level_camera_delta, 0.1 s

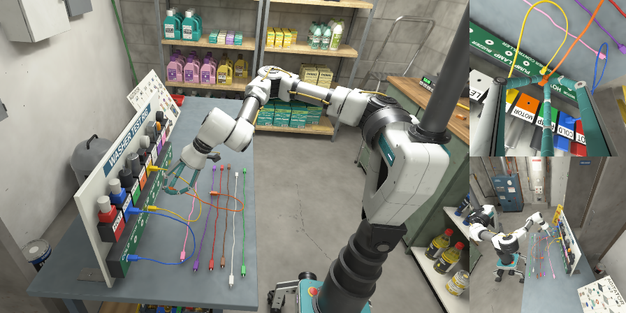R -175 610 665, -51 86 0, -1 0 -100, 5, tips 0 -19 197, 3 2 199, -4 1 200. Base. Camera 783, 3 57 82, 100 -6 0

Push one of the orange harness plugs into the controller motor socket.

R485551446500500501540t500526490i463479476m539479476 B500500500
